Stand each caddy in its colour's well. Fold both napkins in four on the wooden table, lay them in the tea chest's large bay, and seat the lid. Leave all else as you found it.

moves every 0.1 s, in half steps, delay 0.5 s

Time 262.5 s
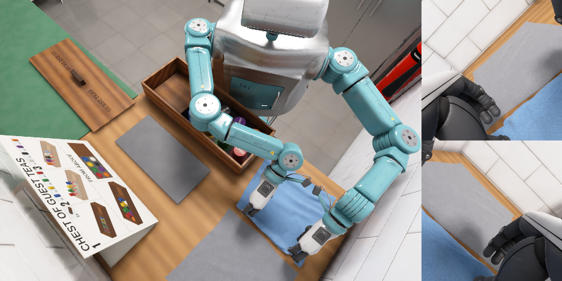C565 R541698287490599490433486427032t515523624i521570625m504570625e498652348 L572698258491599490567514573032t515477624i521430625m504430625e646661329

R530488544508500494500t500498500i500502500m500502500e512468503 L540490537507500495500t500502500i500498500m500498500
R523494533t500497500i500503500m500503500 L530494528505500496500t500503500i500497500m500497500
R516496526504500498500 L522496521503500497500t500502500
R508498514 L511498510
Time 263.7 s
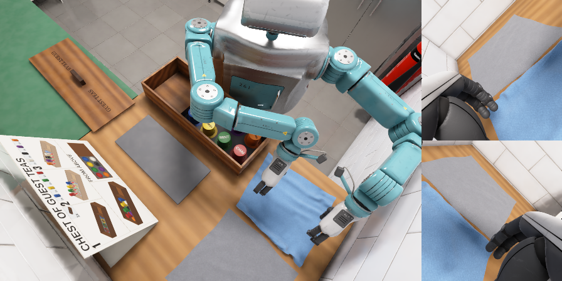C565 R551690303500600500433499426049t515515624i521579625m504579625e500641348 L587690271500600500567500574049t515485624i521421625m504421625e657655335

R501540497500490500500 L508540509500490500500
R499540498 L505542507
R499540498500498500500 L503542503
R500538500 L502542504
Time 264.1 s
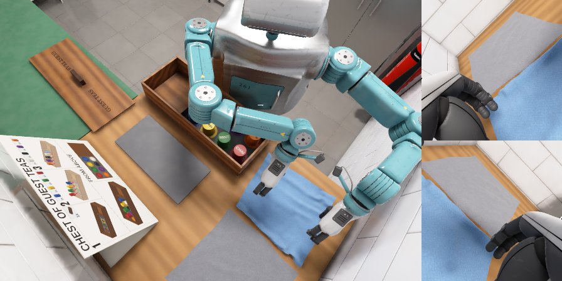C565 R551693303501600500436501423050t515514624i521580625m504580625e498643348 L588693273500600500564500577050t515486624i522420625m504420625e658656337

R500530500 L501534502
R500520500 L500522500
R500510500 L500510500
R500504500
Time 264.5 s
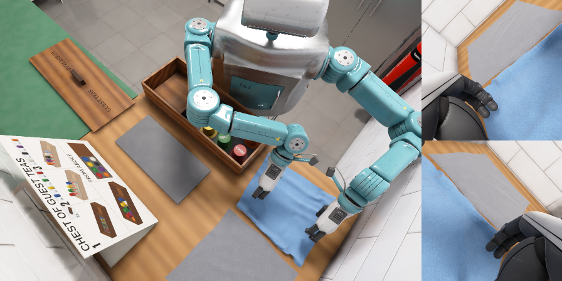C565 R551702303500600500440500420051t515514624i521580625m504580625e497648348 L589702274500600500560499580051t515486624i522420625m504420625e660659339

hold
L500500500
hold
R500502500 L500502500
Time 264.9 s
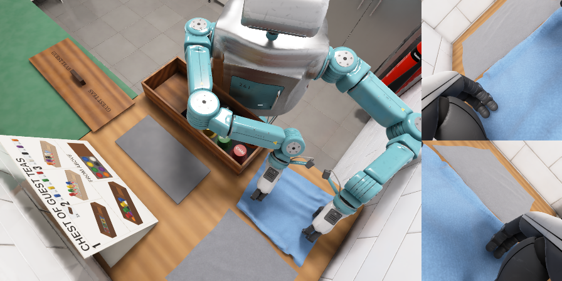C565 R551707303500600500440500420051t515514624i521580625m504580625e497651348 L589707275500600500560499580051t515486624i522420625m504420625e660661339

R500504500 L500506500
R500506500 L500508500
R500506500 L500508500
R500506500 L500506500
R500506500 L500508500
R500508500 L500508500500498500500
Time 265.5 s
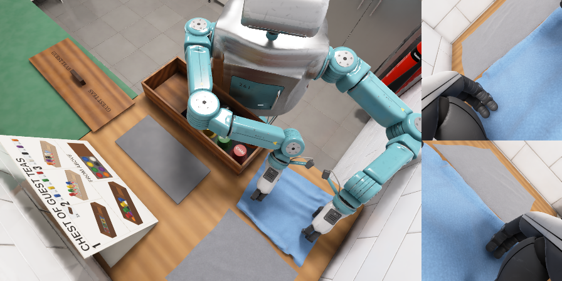C565 R551707303500600500440500420051t515514624i521580625m504580625e497651348 L589707275500600500560500580051t515486624i522420625m504420625e660661339

Rt500503500i500497500m500498500 Lt500497500i500502500m500502500
R501506502t500505500i500495500m500495500 L501510502t501495500i500505500m500505500
R504506505 L503510503
R504508505t500505500i500495500m500496500 L504508505t501495500i500505500m500505500
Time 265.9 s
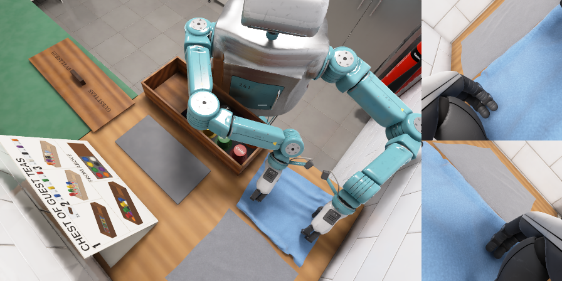C565 R551708303500600500440500420051t515514624i521580625m504580625e497652348 L589708274500600500560500580051t515486624i522420625m504420625e660661339

R504508505i500495500m500496500 L504508505t501495500i500504500m500505500
R504506505t501504500m500496500 L504508505t501495500i500504500
R505506507i500495500m500496500 L504508505i500504500m500504500
R505506507t501504500i500495500m500496500 L504508505t501495500i500504500m500504500
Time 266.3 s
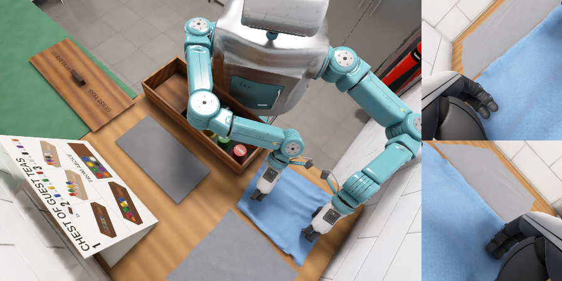C565 R551708303500600499440500420044t515517624i521577625m504576625e497652348 L589708275500600500560500580046t514485624i521424625m504424625e660661339

R505508507t500504500i500495500m500496500 L504510505i500504500m500504500
R505508507i500494500m500496500 L504510505t501495500i500504500m500504500
R505508507t500503500i500494500m500496500 L504508505t501495500i500504500m500504500
R504506505t500503500i500494499m500496500 L504508505i500504500m500504500
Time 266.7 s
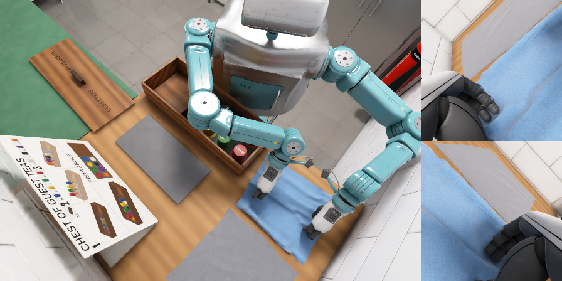C565 R552708304500600499440500420037t515521624i521574625m504572625e498652348 L590708276500600500560500580037t514481624i521428625m504429625e661661340

R505508507t500503500i500493499m500496500 L504510505t501495500i500504500m500504500
R505508507t500504500i500494500m500496500 L504508505t501495500i500504500m500504500
R504506505m500496500 L507508506i500504500m500504500
R504506505t500502500i500496500m500496500 Lt501495500i500504500m500505500
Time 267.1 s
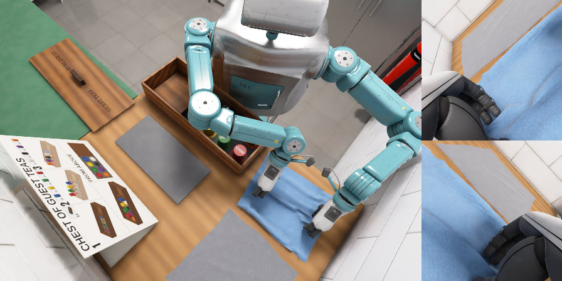C565 R552708305500600499440499420028t515525624i521570626m504567625e498652348 L591708277500600500560500580028t514477624i521433625m504434625e662661341

R505508507t500503501i500494500m500496501 L504510505t501496500i500504500m500505500
R505508507t500504500m500496500 L504508505t501495500i500504500m500505500
R505506507t500504500i500494500m500495500 L504508505t501495500i500505500m500505500
Rt500505500i500494500m500495500 L503508503t501495500i500505500m500505500
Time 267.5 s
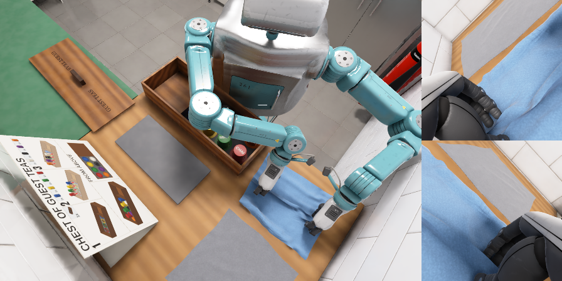C565 R553708306500600499440500420018t515529624i521564626m504562625e498652348 L591708278500600500560500580019t514472624i521437625m504439625e663661342

Ri500494500m500495500 Lt501495500i500505500m500505500
R501508502t500504500i500493499m500495500 Lt500495500i500505500m500505500
Rt500505500i500493499m500495500 Lt500494500i500505500m500505500
Rt500505500i500494499m500495500 L502510499t500494500i500506500m500505500
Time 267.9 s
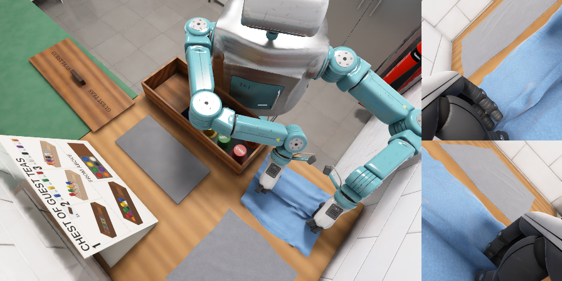C565 R554708307500600499440500420009t515533624i521559626m504557625e499652348 L592708278500600500560500580009t515468624i521442625m504445625e664661342

Rt500506500m500496500 Lt500493499i500506498
Rt501510497i499492497m500496498 Lt500492499
Rt502525489i498481492m501491495 Lt502480493i498511495m501507496
Rt505538480i496472486m502486492 L503512501t504465485i497519491m502511494
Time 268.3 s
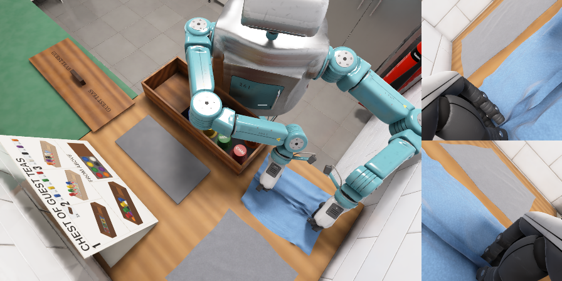C565 R554708307501600500440500420000t515537625i521552626m504551626e499652348 L592708279500600500560500580001t515465625i522447626m504450626e664661343

Rt505541477i497470484m502486492 Lt506455475i496527485m502515490
R499508498 Lm503514491
Lt507456476
hold
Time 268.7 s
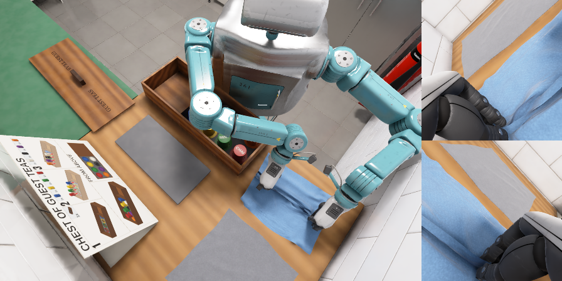C565 R554708307501600500440500420000t515539625i521552626m504548625e499652348 L592708279500600500560500580000t514465626i522451625m504452626e664661343

Rm502487492
hold
R499506498 L504508498
R499498498 L504500498
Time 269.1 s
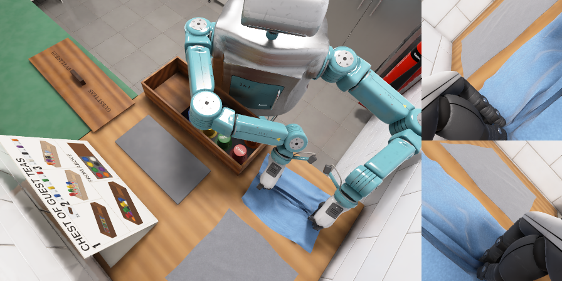C565 R554708307501600500440500420000t516539625i521549625m504546625e499652348 L592708279500600500560500580000t514463625i521451625m503453626e664661343

R499484498 L504488498
R500466500501500502500 L502472499
R500454500 L502456499
R501444502 L502446499500502500500
R501438502e503460501 L502440499
R503434503e506442504 L503438501500502500500
R506434504e510440507 L503438501500504500500
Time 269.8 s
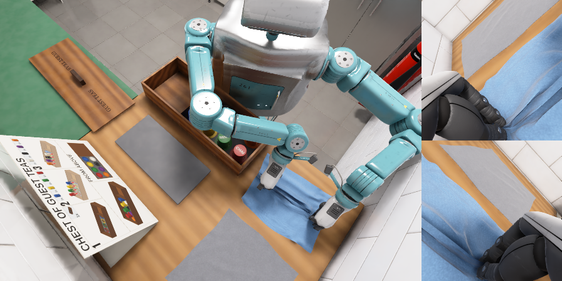C565 R554704307500600500440500420000t516539625i521549625m504546625e499650348 L592705279500600500559500580000t514463626i521451625m503453626e664660343

R508440508e508444509 L503440501500506500500
R512444512502498499500e507444512 L504442505502506499500
R519448518505496496500e513442514 L510446509505508496500
R527454525508496492500e509450516 L518450516508510492500
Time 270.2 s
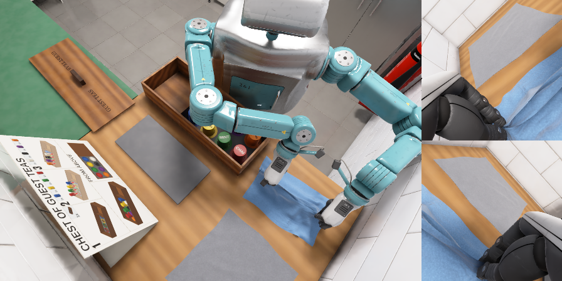C565 R555691307500600500440500420000t516539625i521549625m504546625e500642348 L593693279500600500560500580000t514463626i521451625m503453626e664656342

R532470534510494489500e512462512 L527464525511508491500
R537484540512494488500e513472510 L532480534513506490500
R540496541513496490500e516476512 L536494537513502490500e505494507
R539500540511496491500e517484510 L536498537510500489500e517492519
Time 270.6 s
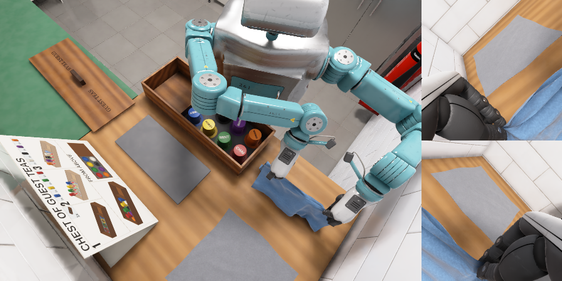C565 R557679310501600502442502419000t516540625i521549625m504546625e502629351 L594680280501600502564498577000t514463626i521451625m503453626e663652341

R536502537508496492500 L535502535509500492500
R529502531506498493500 L529504531508500492500
R521502523507498495500 L520504522507500495500
R514502516 L515502515
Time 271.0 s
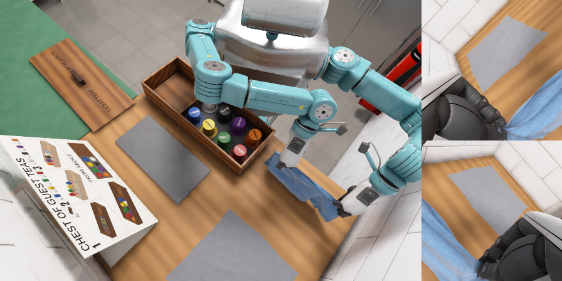C565 R565675318509599510445513417000t516540625i521549625m504546625e504622354 L600675287508599510567487573000t514463625i521451625m503453626e665650342

R505502507i496472484
hold
hold
hold
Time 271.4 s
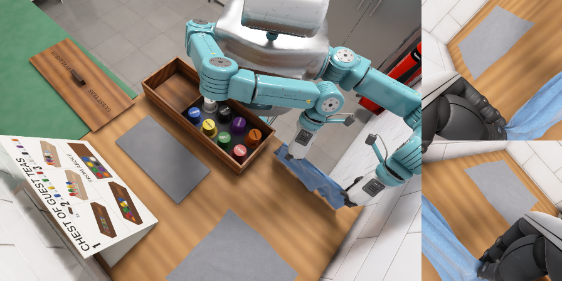C565 R572675325513598515448520417000t516540625i521549625m504546625e507622354 L607675294514598515566480572000t514463625i521451625m503453626e668648346

R497506499501502497500 L499506498502500499500
R497514497 L497514497
R493524494504502498500 L492524492503500497500
R492528492504504498500 L491528489
R488534488505506496500 L489532485503500497500
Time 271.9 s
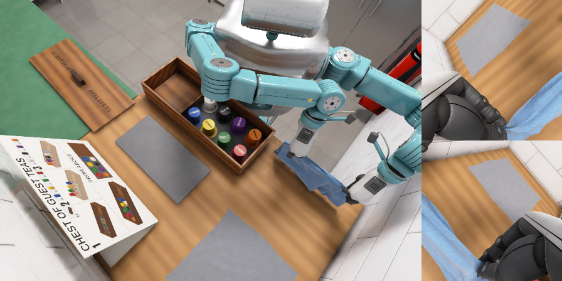C565 R573675326513598516448520417000t516540625i522549625m504546625e508622354 L608675294514598516566479572000t514463625i521451625m503453626e669648347

R485534485505506496500 L486534484504500494500
R481534482505506496500 L482534479506502493500
R480532478507506495500 L479534477505500496500
R478532475507506497500 L478532475505500496500
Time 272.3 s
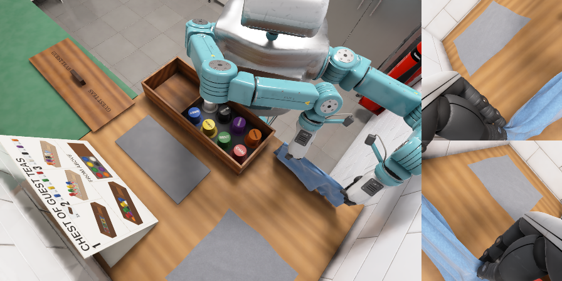C565 R572679325515597517447523418000t516540625i522550625m504546625e506625353 L607679293515597517566477572000t514463625i521451625m503453626e667650345

R477530473507506497500 L478530475505500496500
R475528472505506498500 L475528474505500496500
R475530474505504498500e479536492 L475528474505500496500
R475530474507504497500 L475530474504500494500
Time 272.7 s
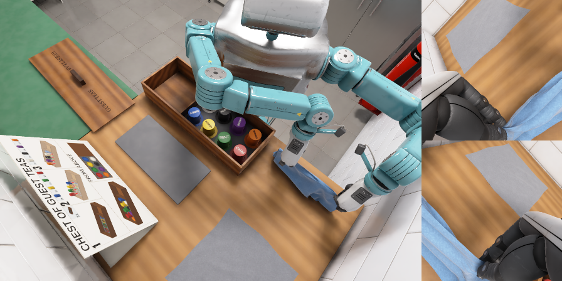C565 R569686322519596520444527422000t516540625i522550625m504546625e502630351 L604686290519596520565472571000t514463625i521451625m503453626e663652340

R475530474507506497500 L477530473504500494500
R476528476505506498500 L478528475505500496500
R476528476505504496500 L478528475505500496500
R475528474505504496500 L475528474505500496500e462502478
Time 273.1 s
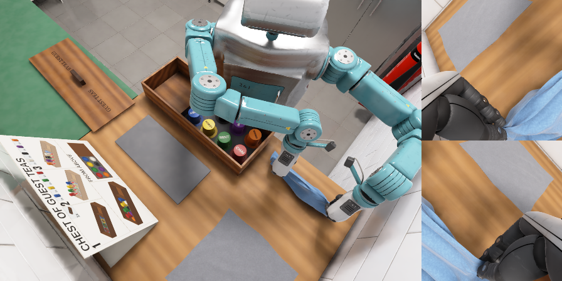C565 R564692316522595524442532425000t516540624i522550625m504546625e499636349 L599692284522595524564468570000t514463625i521451625m503453626e656654334

R475528474505504498500 L475528474503500497500
R480524478505502498500 L480522478503500497500
R486520482 L484520483503500497500
R487512486502502499500e496522500 L488514488
